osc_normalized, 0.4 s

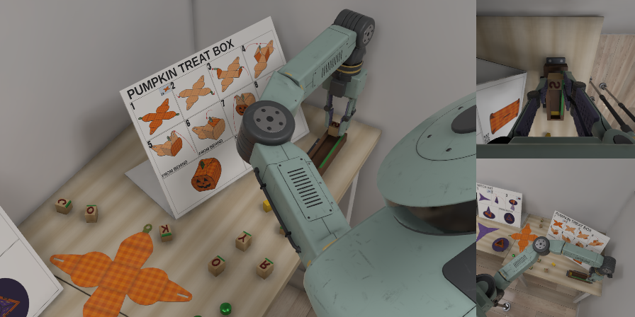R 691 -375 65, -3 8 -100, -92 -39 0, 27. Base. Camera -75 479 1021, 58 -43 -69, -59 -80 0

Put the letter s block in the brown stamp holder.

[-0.010, -0.003, -0.042, 0.008, 0.011, 0.000, 0.64, 0.000, 0.000, 0.000]
